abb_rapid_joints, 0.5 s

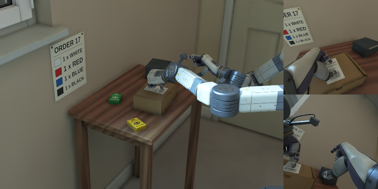R joints 34 24 -56 126 -53 -89 71, 561 -125 168, 88 -20 -44, 38 -27 89, 51, tips 15 1 125, 15 92 126, 7 43 74, -10 40 66, -21 39 59. L joints 89 23 -95 78 66 -32 66, 696 -46 97, 6 -52 -85, -96 19 -19, 18, tips 15 -24 124, 15 -69 125, 7 -44 75, -10 -40 67, -22 -39 60. Torso joints 556. Base. Camera 415 1551 927, 19 -86 -48, -97 -23 2
T_ROB_R: MoveAbsJ [34.4,24.1,-56.5,125.7,-53.5,-89.0,71.2], vmax, fine, tool0;
T_ROB_R: g_MoveTo 51.1;
T_ROB_R: Set_thumb [15.1,1.4,124.5];
T_ROB_R: Set_index [15.3,91.9,125.8];
T_ROB_R: Set_middle [6.5,43.2,73.9];
T_ROB_R: Set_ring [-9.8,40.4,65.9];
T_ROB_R: Set_little [-21.3,38.8,59.3];
T_ROB_L: MoveAbsJ [88.7,22.9,-94.9,78.4,65.5,-32.4,66.4], vmax, fine, tool0;
T_ROB_L: g_MoveTo 17.6;
T_ROB_L: Set_thumb [14.6,-23.7,124.5];
T_ROB_L: Set_index [15.0,-69.0,125.4];
T_ROB_L: Set_middle [6.6,-43.6,74.7];
T_ROB_L: Set_ring [-10.0,-39.7,66.5];
T_ROB_L: Set_little [-21.6,-39.0,60.0];
Set_torso [555.6];
Set_base [0.0,0.0,0.0];

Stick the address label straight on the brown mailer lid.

T_ROB_R: MoveAbsJ [34.4,24.1,-56.5,125.6,-53.5,-89.0,71.3], vmax, fine, tool0;
T_ROB_R: g_MoveTo 50.9;
T_ROB_R: Set_thumb [15.1,1.6,124.5];
T_ROB_R: Set_index [15.4,92.1,125.8];
T_ROB_R: Set_middle [6.5,43.2,74.0];
T_ROB_R: Set_ring [-9.9,40.3,66.0];
T_ROB_R: Set_little [-21.0,38.9,58.5];
T_ROB_L: MoveAbsJ [88.2,23.3,-94.6,79.2,64.7,-32.6,66.9], vmax, fine, tool0;
T_ROB_L: g_MoveTo 17.2;
T_ROB_L: Set_thumb [14.6,-24.5,124.5];
T_ROB_L: Set_index [14.9,-69.1,125.4];
T_ROB_L: Set_middle [6.5,-43.6,74.8];
T_ROB_L: Set_ring [-10.0,-39.7,66.6];
T_ROB_L: Set_little [-21.4,-39.0,60.1];
Set_base [0.1,0.0,0.0];
